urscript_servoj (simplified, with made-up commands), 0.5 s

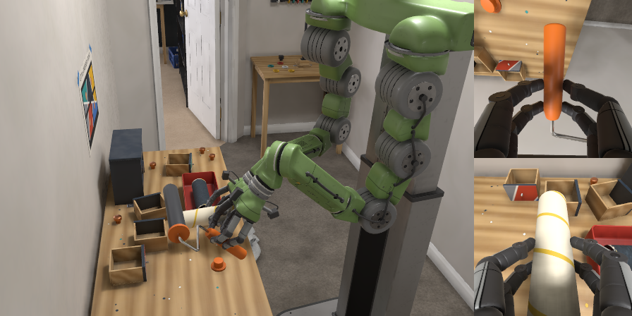R joints -26 -39 29 103 -10 -64 146, 452 -124 98, 73 -7 -68, -9 -100 1, 45, tips 18 -30 146, 18 31 146, -18 29 146, -18 -29 146. L joints -5 -7 13 126 142 115 52, 519 160 240, 62 -5 -79, 9 100 0, 21, tips 18 18 146, 18 -18 146, -18 -18 146, -18 18 146. Torso joints 783. Base. Camera 763 1011 938, -28 -83 -48, -95 31 1
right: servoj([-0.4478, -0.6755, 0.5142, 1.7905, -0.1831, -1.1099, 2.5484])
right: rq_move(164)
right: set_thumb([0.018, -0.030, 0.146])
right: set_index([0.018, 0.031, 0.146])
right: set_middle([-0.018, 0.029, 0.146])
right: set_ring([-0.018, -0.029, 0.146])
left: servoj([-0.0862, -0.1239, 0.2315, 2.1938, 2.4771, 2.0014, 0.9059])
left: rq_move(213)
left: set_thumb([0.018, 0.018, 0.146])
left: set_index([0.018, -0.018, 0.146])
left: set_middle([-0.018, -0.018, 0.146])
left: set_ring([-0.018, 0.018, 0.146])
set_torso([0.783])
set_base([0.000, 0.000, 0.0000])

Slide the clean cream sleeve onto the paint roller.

right: servoj([-0.0633, -0.5593, 0.7672, 1.7745, 0.6788, -1.5905, 1.7016])
right: rq_move(194)
right: set_thumb([0.018, -0.017, 0.143])
right: set_index([0.018, 0.009, 0.140])
right: set_middle([-0.018, 0.011, 0.141])
right: set_ring([-0.018, -0.011, 0.141])
left: servoj([-0.0871, -0.1257, 0.2312, 2.1971, 2.4783, 1.9973, 0.9085])
left: rq_move(242)
left: set_thumb([0.018, -0.004, 0.135])
left: set_index([0.017, 0.015, 0.130])
left: set_middle([-0.019, 0.018, 0.126])
left: set_ring([-0.019, -0.018, 0.124])
set_base([0.000, 0.000, -0.0001])
